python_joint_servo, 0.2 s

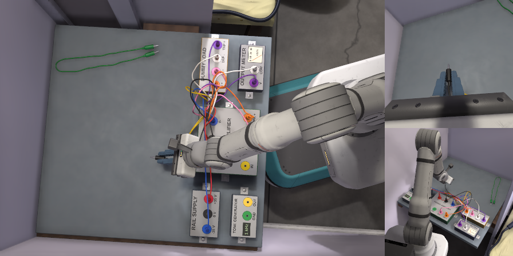R joints -3 32 126 -150 22 -4, 628 -16 109, 66 -16 -73, -39 -91 -15, 11. Torso joints 507. Base. Camera 551 51 1427, -2 -9 -100, -96 27 -1
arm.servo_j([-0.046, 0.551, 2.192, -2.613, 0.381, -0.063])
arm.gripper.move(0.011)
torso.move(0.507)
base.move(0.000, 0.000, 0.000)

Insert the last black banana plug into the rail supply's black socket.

arm.servo_j([-0.066, 0.459, 2.155, -2.624, 0.084, 0.016])
arm.gripper.move(0.000)
